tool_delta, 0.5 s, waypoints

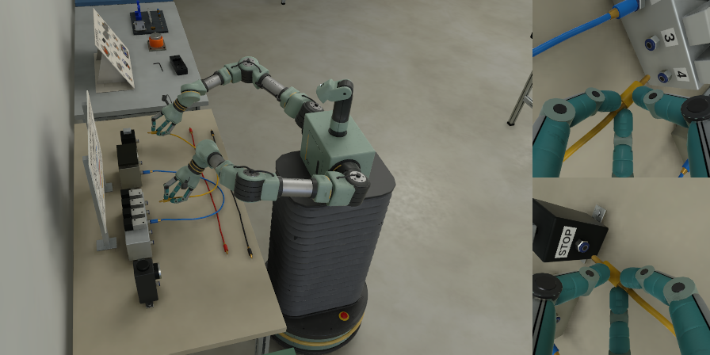R -401 1316 1728, -62 78 -11, 77 63 14, 12, tips 0 -20 147, 9 3 145, -11 4 146. L -285 1317 1318, -58 78 -23, -73 -62 -28, 11, tips 0 20 146, 9 -3 144, -10 -3 144. Base. Camera 1400, 4 67 74, 100 -6 0

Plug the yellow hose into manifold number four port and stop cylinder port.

R489497536503493492488i493499496m507500497 L470500534496493508489i491501496m509500496 B500500500
